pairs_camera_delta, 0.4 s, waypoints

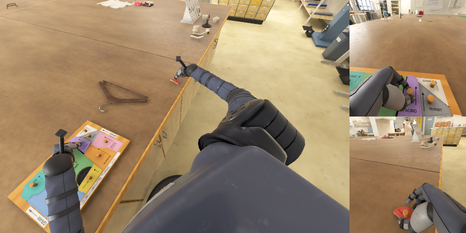R 9 -302 871, -60 28 75, 31 -78 54, 23, tips 15 20 124, 15 73 126, 7 43 74, -10 40 66, -22 39 60. L -484 137 582, 1 -4 100, 100 3 -1, 2, tips 18 -36 125, 16 -59 126, 6 -45 63, -10 -43 56, -22 -42 51. Base. Camera 594, 0 -57 -82

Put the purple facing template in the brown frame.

R: position x=-1 y=+0 z=+1 rotation rx=+0.0 ry=+0.1 rz=-0.1 grip=-1 thumb thumb_x=+0 thumb_y=+0 thumb_z=+0 index index_x=+0 index_y=-1 index_z=+0 middle middle_x=+0 middle_y=+0 middle_z=+0 ring ring_x=+0 ring_y=+0 ring_z=-1 little little_x=+0 little_y=+0 little_z=+0 | L: position x=-3 y=+4 z=-3 rotation rx=-0.5 ry=-0.3 rz=-0.4 grip=-2 thumb thumb_x=-3 thumb_y=-8 thumb_z=-3 index index_x=+2 index_y=+9 index_z=-3 middle middle_x=+0 middle_y=+0 middle_z=+0 ring ring_x=+0 ring_y=+1 ring_z=+0 little little_x=+0 little_y=+0 little_z=+0 | base forward=+0 left=+0 turn_left=+0.0
